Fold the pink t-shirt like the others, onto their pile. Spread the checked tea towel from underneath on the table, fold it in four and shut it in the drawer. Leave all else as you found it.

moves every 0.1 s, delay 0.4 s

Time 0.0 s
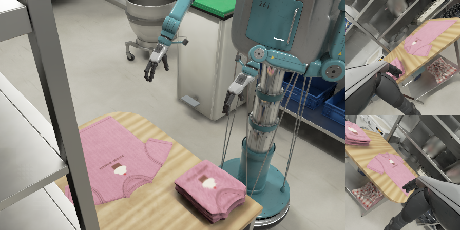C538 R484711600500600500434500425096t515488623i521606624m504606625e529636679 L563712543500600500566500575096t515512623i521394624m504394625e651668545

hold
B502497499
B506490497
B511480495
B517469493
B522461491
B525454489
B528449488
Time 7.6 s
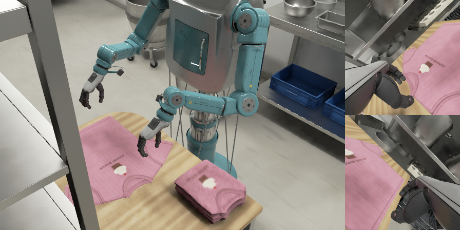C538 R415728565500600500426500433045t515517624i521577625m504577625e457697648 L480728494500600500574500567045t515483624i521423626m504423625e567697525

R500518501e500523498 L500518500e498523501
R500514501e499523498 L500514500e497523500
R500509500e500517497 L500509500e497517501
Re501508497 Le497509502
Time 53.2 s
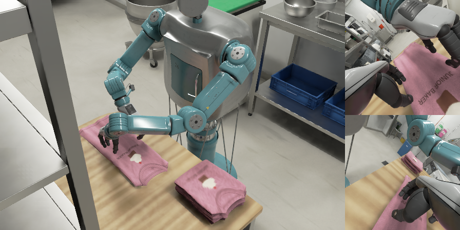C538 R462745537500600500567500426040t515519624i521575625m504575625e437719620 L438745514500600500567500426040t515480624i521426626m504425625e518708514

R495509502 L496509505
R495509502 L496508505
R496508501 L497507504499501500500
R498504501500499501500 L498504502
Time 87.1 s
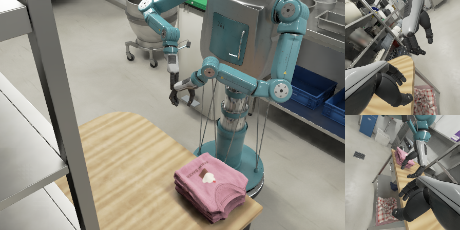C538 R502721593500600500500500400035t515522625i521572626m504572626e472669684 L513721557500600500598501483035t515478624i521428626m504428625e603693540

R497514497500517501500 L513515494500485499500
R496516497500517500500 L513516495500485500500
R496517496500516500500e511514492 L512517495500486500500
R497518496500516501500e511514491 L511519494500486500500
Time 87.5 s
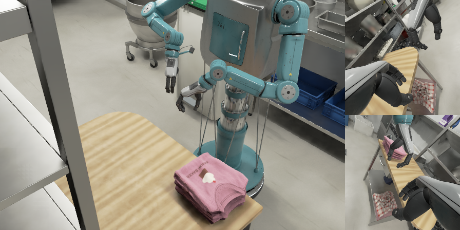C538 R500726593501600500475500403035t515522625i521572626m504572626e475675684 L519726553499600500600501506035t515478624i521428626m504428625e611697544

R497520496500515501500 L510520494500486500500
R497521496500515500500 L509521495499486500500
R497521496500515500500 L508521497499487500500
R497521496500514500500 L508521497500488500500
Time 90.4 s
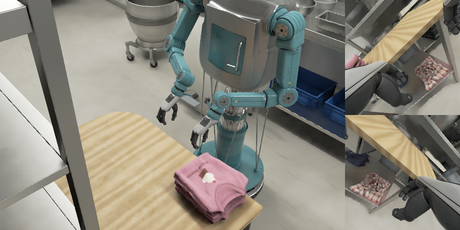C538 R496770587501600501416501446035t515522625i521572626m504572626e504714672 L531770547500600500574500567035t515478624i521428626m504428625e623719572

R500520500e503524500 L500520500e500521503
R500522500e504524500 L500522500e499521503
R500521500e504524500 L500521500e500521502
R500522500e504524500 L500521500e500521502
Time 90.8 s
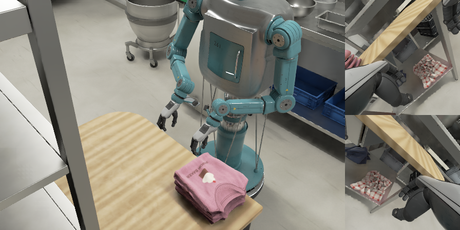C538 R496780587500600500416501446035t515522625i521572626m504572626e506725673 L532780547501600500575499567035t515478624i521428626m504428625e622729573

R500521500e503524500 L500521500e500521503
R500520500e503524500 L500521500e499521503
R500522500e504524500 L500522500e499521502
R500522500e504524500 L500522500e499521502
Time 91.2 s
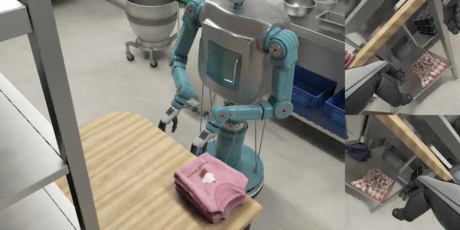C538 R496789587500600500416501446035t515522625i521572626m504572626e507735673 L532789547501600500574499567035t515478624i521428626m504428625e622738574

R500522500e504524500 L500522500e499521503
R500521501e504523500 L500521500e499521503
R500521500e503523500 L500520500e499520502
R500521500e503523500 L500521500e499520502
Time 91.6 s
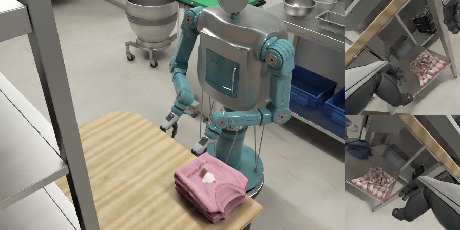C538 R496798587500600500416501446035t515522625i521572626m504572626e509745673 L532798547501600500574499567035t515478624i521428626m504428625e622747575

R500521500e504523500 L500522500e499520502
R500522500e504523500 L500522500e499520503
R500522500e505523500 L500522500e499520503
R500522500e505523500 L500522500e499520503
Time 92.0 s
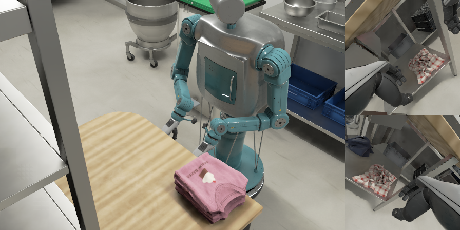C538 R496807587500600500416501446035t515522625i521572626m504572626e510755674 L532807547501600500574499567035t515478624i521428626m504428625e622756576

R500521500e504522500 L500521500e499520503
R500521500e504522500 L500520500e499519503
R500522500e506522499 L500521500e499519503
R500522500e506522499 L500522500e499519503
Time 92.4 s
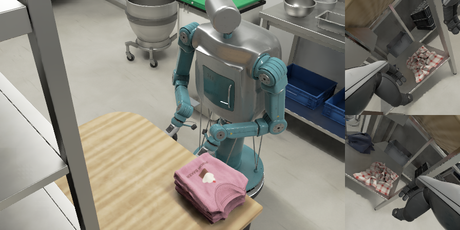C538 R496817587500600501416501446035t515522625i521572626m504572626e512765674 L532817547501600500574499567035t515478624i521428626m504428625e621764577

R500521500e506521500 L500522500e499519504
R500521500e506521499 L500521500e499518504
R500521500e507520499 L500521500e499518504
R500520500e508520499 L500520500e499517504
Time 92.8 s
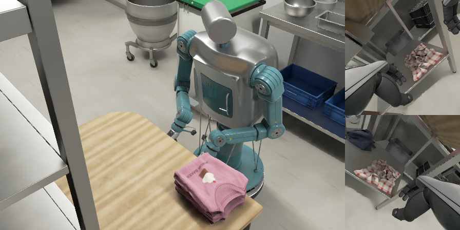C538 R496826587500600500416501446035t515522625i521572626m504572626e514774674 L532826547501600500574499567035t515478624i521428626m504428625e621773579

R500519500e509519499 L500519500e498517505
R500517500e509519499 L500517500e498516506
R500514500e509519499 L500515500e499516506
R499511500e509514499 L500511500e499512505
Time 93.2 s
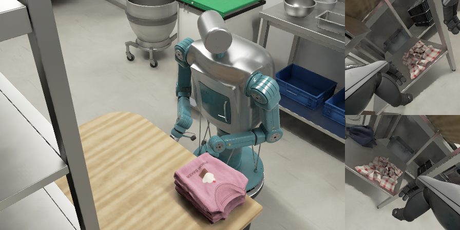C538 R496835587500600500416501446035t515522625i521572626m504572626e517783674 L532835547501600500575499567035t515478624i521428626m504428625e620781580

R499507500e511507499 L499507499e498506506
Re510502499 L499503499500500501500e498501505
L500501500
R500501500500501500500
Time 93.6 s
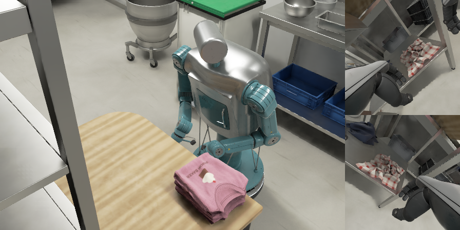C538 R496842587500600500416501446035t515522625i521572626m504572626e520791674 L532842547501600500574499567035t515478624i521428626m504428625e620788582

hold
hold
R496503495e491503496 L495503496e496505490
R490505491500501500500e480505491 L489505491e493509479
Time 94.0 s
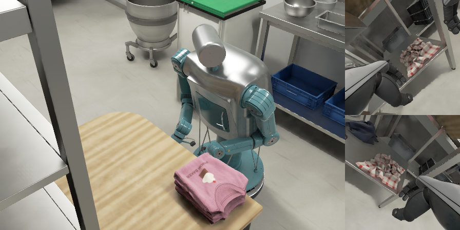C538 R495844587500600500416500446035t515522625i521572626m504572626e524793673 L531844547500600500574500567035t515478624i521428626m504428625e619789584

R486506488500502500500e475505488 L485506488e490510472
R485507487500502500500e476505486 L484507488e489510471
R484508485500502500500e482505484 L484509486e487509471
R483510484500503500500e488504483 L482510486e485508471
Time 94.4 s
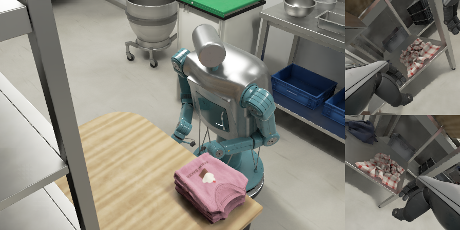C538 R495844586500600500415500447035t515522625i521572626m504572626e523794672 L531844546500600500574500567035t515478624i521428626m504428625e619790583

R483510484499503500500e485503482 L482510485e484506471
R482512484500503500500e481502482 L482512485e483505472
R481514484500503500500e483501481 L482514485500500500500e483503472
R482514484500503500500 L482514485e482502473
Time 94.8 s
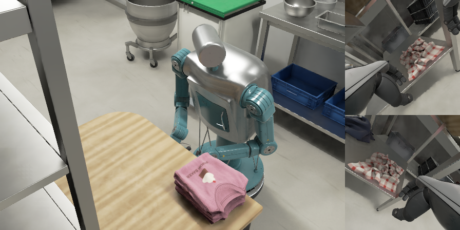C538 R488847581500600500414500450035t515522625i521572626m504572626e514796666 L524847541500600500574500567035t515478624i521428626m504428625e614794571

R483515485500503500500 L482515486e482501475
R484516485499503500500 L483516486e482500478
R484516485499503500500 L484516486e482499483
R485516486500503500500 L485517488e482499485
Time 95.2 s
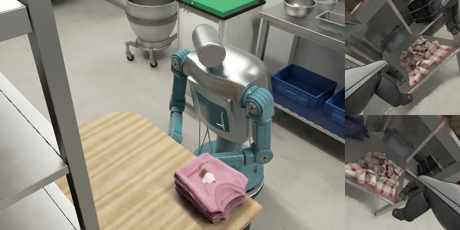C538 R481852574500600500411500454035t515522625i521572626m504572626e507797658 L516852535500600500574500567035t515478624i521428626m504428625e607796559

R485517488500502500500 L486517489e482498484
R486518489 L487518489e482498488
R486518491499501500500 L488518490e482498494
R487518492500502500500 L489518492500499500500e482499498
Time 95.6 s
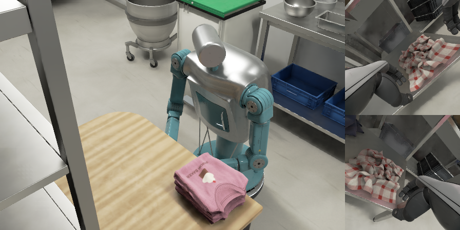C538 R474859567500600500409500458035t515522625i521572626m504572626e504797650 L509859528500600500574500567035t515478624i521428626m504428625e599796550

R488518494 L491518493
R489517494500501500500 L492517494
R490515496 L493515494
R492513497499501500500 L495514495
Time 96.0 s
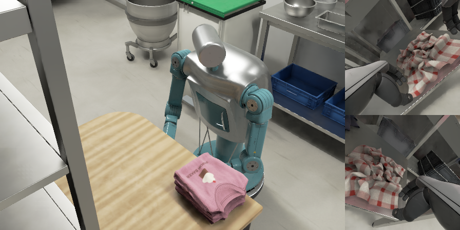C538 R467866562500600500408500460035t515522625i521572626m504572626e501796642 L503866524500600500574500567035t515478624i521428626m504428625e591796545

R495508498 L497508497
hold
L500500500
R500500500
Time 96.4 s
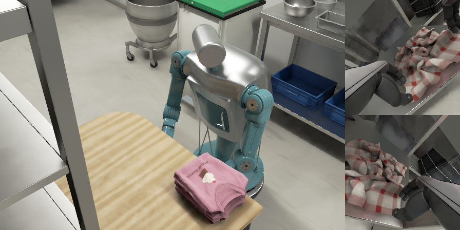C538 R463874560500600500408500462035t515522625i521572626m504572626e499795635 L499874521501600500574500567035t515478624i521428626m504428625e584795545

hold
R500501500 L500501500
R500503500 L500503500
R500504500 L500504500
R500505500 L500504499
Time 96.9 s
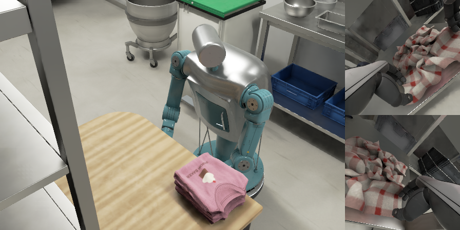C538 R461876559500600499407500462035t515522625i521572626m504572626e499794633 L499876520500600500574500567035t515478624i521428626m504428625e582795545

R500505500 L500504499
R500505501501500500500 L500505500
R501504500 L501505501
R501504500 L500504500
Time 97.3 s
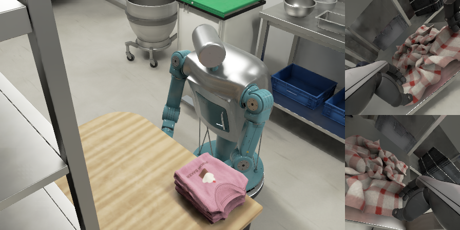C538 R461877559500600499407500462035t515522625i521572626m504572626e499794632 L499877520500600500574500567035t515478624i521428626m504428625e581795545

R500504500 L500505500500501500500
R499505500 L500505500
R500500500 L500500500500500500500
Rm500501500 L501500500
